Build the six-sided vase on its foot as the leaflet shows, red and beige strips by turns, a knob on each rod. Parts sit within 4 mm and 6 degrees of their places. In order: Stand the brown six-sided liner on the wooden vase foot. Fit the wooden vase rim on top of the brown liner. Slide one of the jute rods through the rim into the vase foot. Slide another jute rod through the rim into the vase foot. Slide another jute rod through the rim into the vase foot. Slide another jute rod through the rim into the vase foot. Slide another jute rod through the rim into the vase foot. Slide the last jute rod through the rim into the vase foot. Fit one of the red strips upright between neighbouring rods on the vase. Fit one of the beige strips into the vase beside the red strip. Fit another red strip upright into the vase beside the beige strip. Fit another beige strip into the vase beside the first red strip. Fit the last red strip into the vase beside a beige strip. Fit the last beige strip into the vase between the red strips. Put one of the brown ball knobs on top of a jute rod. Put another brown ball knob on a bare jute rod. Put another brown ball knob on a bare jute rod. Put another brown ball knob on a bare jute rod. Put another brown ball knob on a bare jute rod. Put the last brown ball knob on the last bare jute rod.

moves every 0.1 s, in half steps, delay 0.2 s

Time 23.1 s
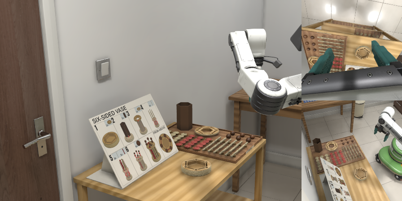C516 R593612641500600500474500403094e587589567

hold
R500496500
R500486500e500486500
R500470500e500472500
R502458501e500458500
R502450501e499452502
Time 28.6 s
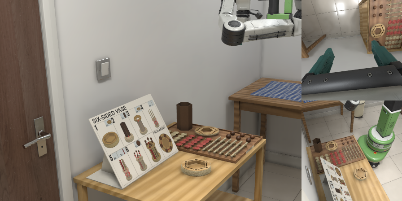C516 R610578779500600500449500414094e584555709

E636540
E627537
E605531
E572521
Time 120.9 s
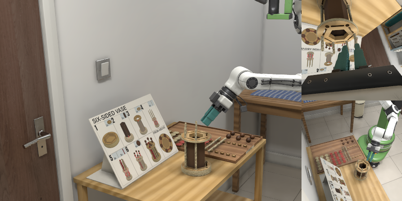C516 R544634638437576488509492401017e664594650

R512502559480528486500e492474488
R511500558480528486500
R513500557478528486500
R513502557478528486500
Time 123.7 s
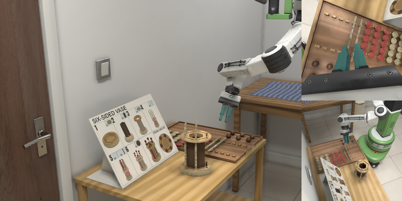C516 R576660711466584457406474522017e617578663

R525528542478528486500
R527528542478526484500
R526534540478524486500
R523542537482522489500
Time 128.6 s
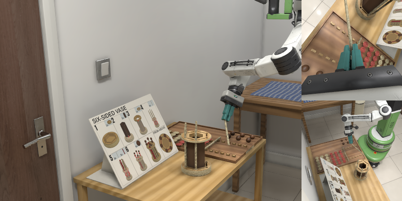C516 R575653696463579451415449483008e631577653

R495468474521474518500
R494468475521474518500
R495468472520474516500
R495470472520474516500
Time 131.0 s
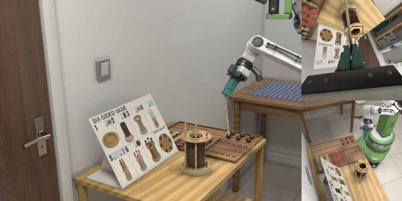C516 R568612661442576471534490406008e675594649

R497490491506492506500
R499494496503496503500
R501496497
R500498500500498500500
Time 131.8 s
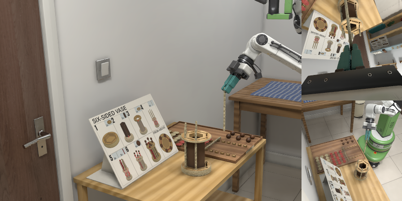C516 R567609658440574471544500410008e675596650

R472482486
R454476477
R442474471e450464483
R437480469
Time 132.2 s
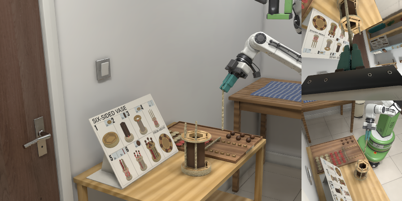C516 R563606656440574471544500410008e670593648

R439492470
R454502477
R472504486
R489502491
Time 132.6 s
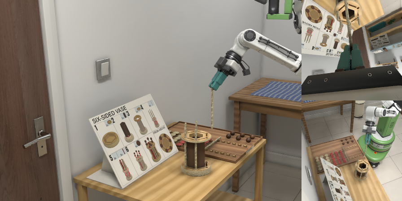C516 R550603650440575471544500410008e660588647

hold
hold
R500498500
hold
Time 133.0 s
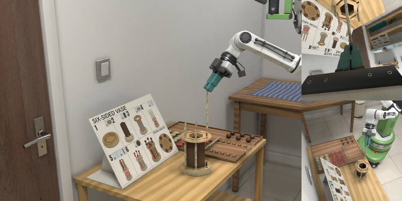C516 R548604648440574471544500410008e659588647

hold
R498508501
R498514501
R500518500
R502518499
R500524500
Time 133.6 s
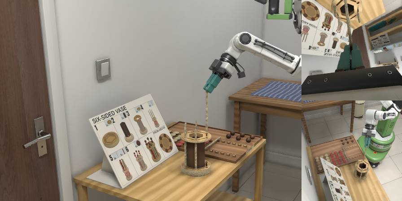C516 R547606648440574471544500410008e659589648

R500534500e508514506
R500550500e512522511
R501566502e515534518
R501580502e514542523
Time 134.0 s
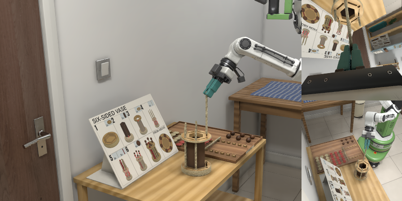C516 R547612648440574471544500410008e661593649

R500584500e515542525
R500578500e512538523
R500568500e511530521
R501552502e508522516
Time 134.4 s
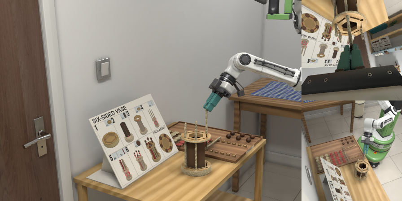C516 R547629648440574471544500410008e664601654

R501534502
R502526499
R502520499
R500518500
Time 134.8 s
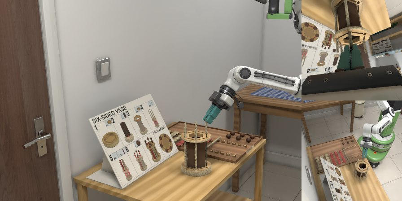C516 R547639649440574471544500410008e665605657

R500514500
R500508500
hold
hold
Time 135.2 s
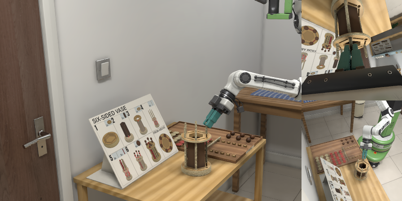C516 R547643648440574471544500410008e665607658

hold
R500498500500500500512
hold
hold
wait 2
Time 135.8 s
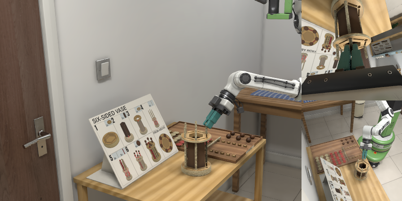C516 R547643648440574471544500410012e665606658

hold
R508492504
R518480509
R527466518497502499500
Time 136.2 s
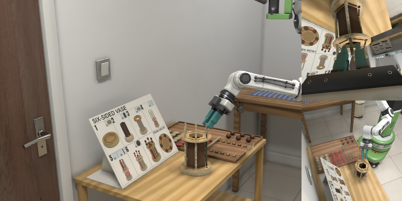C516 R547643648440574471544500410020e665606658

R534454531494508496497
R526460540490516491500e508474478
R506480544485522486500e485468475
R493496547482526483500
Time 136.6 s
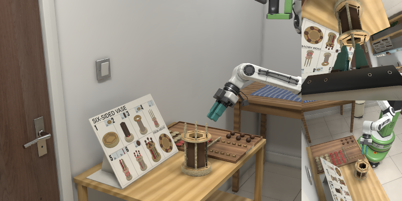C516 R554634655440575471538495408020e670604656

R489500548482528483500
R488500546482530483500
R489502544482530483500
R491504543480528484500
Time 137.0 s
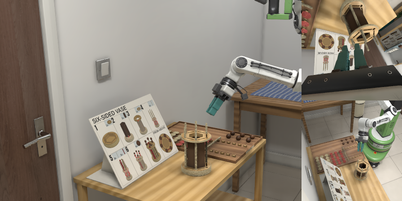C516 R552634664444578472517478404017e662598652

R496506544480528484500
R500508542482528483500
R503510541482528483500
R509514539482528483500
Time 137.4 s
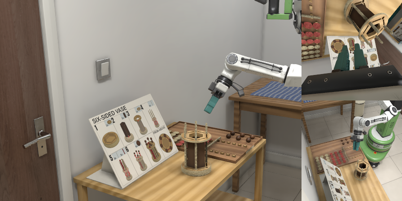C516 R551635674448581472493464407017e655592650

R513518540482528483500
R517520537480528484500e472474497
R518522536480528484500
R520522535482528483500
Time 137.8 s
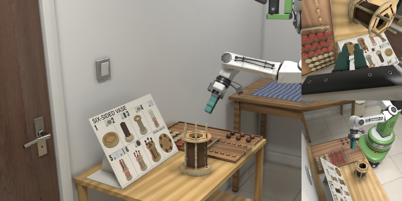C516 R553638681452583471472454415017e650589650

R520524535482528483500
R520522535481528481500
R520522535482528483500
R520522535482528483500
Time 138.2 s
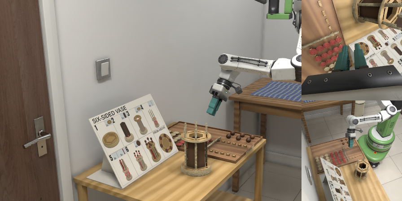C516 R557644688456584469450448431017e644585650

R520524535482528483500
R518522536480528484500
R518522534480528484500
R518522536482528483500
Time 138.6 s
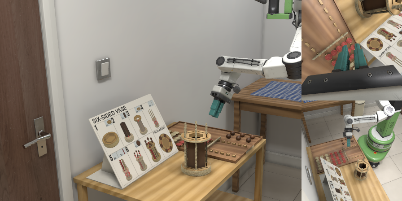C516 R562649697460584465429447454017e635581653

R520522535482528483500
R520522535482528483500
R520522533482528483500
R520522533480528484500
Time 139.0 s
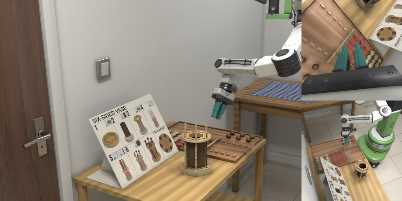C516 R566654704462584461415452478017e626580657

R518522536480528484500
R518522536481528481500
R520522535481528481500
R520522535482528483500
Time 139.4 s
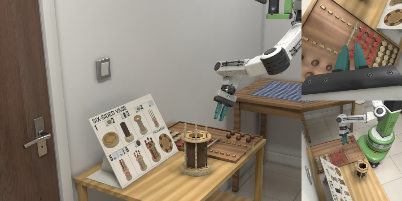C516 R570659712464583457408462503017e617579664

R518522536482528483500
R518520534480528484500
R518520536480528484500
R518522536482528483500
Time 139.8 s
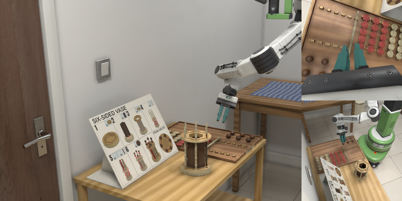C516 R574664719465581452407476527017e608580674

R518524536482528483500
R517528532482526485500
R516536528485522486500
R511538521488518489500
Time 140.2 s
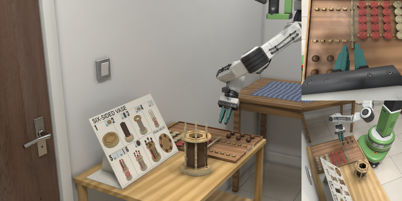C516 R578669727464578448413492548017e601582685

R507534515494510494500
R504524505497504499500
hold
hold
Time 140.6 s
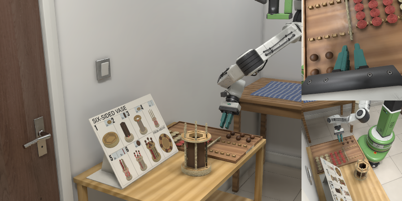C516 R579676730464576447417500556017e600586691

R500500500
hold
R496502495498500501500
R488506483493500504500
R480512471488500508500
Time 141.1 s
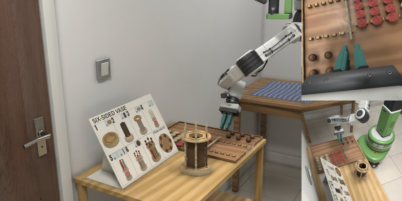C516 R579677730463576447417500556017e600586691

R475516462484500510500
R475518462486500509500
R482520472
R488522483497502503500
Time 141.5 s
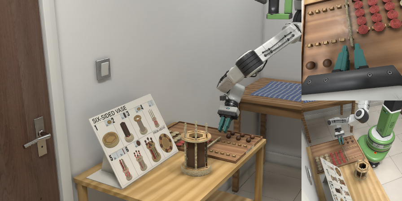C516 R575680723459569440417500556017e599588693

R492520488
R495514491500500500500
R499506496
R500502500
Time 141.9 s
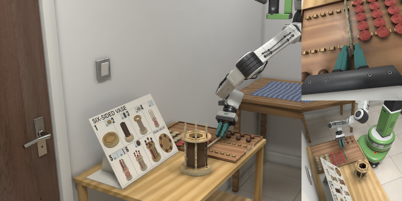C516 R572684720457567439418500557017e600589693

hold
R500500500500500500496
hold
hold
hold
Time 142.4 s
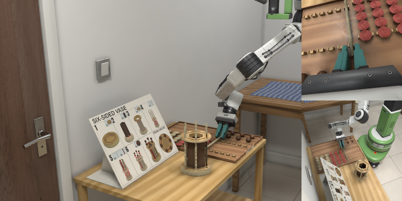C516 R572685719458567439417500556017e600589693

R500498500500500500497
hold
R500498500500500500497
hold
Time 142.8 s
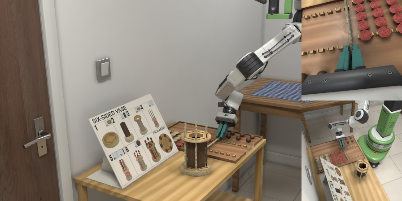C516 R572684719458567439417500556009e600589693

hold
hold
R500490500
R500472500
R505452496504498501500
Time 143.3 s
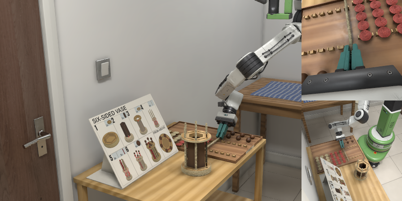C516 R572684719458567439417500556008e600589693

R511436488512494498500e500450451
R518434477522488497500e514444430
R522444471528486497500
R525452468533484497500
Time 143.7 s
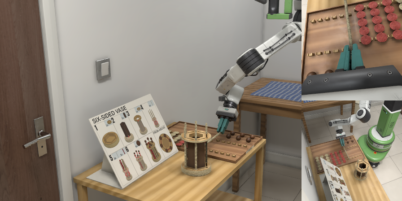C516 R573675718459570441417498555008e600583687

R525454468535482497500
R527456468535482497500
R526456470535484497500
R526454470535484497500
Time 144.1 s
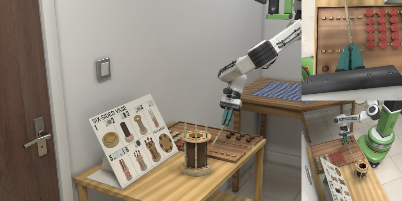C516 R579663711468584457410487541008e613570664

R526454470535484497500
R526454470533484497500
R524454471533484497500
R526454470535484497500
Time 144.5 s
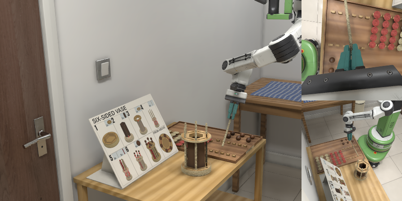C516 R584654705474593474406481528008e627564651

R526452470535484497500
R523450469535484497500
R524452471534484495500
R524452471534482495500
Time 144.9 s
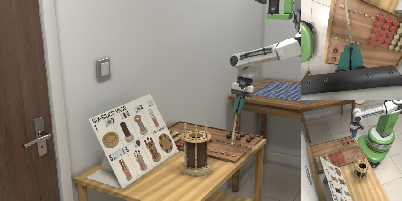C516 R590643699478598498403478509008e654555639

R524452471535484497500
R522450471535484497500
R524450471535484497500
R522450471535484497500
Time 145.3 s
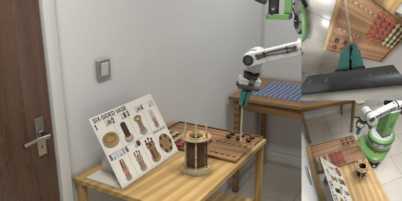C516 R595632692480596520402481492008e675552637

R524450471535484497500
R524448471535484497500
R524448471535484497500
R520452472535484497500e551520514
